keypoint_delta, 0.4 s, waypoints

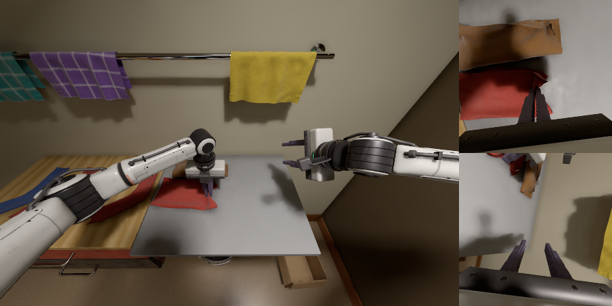R 200 355 393, -20 64 74, -6 -76 64, 50. L -84 529 350, -2 100 0, 100 2 1, 5. Base. Head 0 42. Camera 1303, 0 67 74, 100 0 0

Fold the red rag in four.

R500500501 L496505499504500500495500500 B500500500
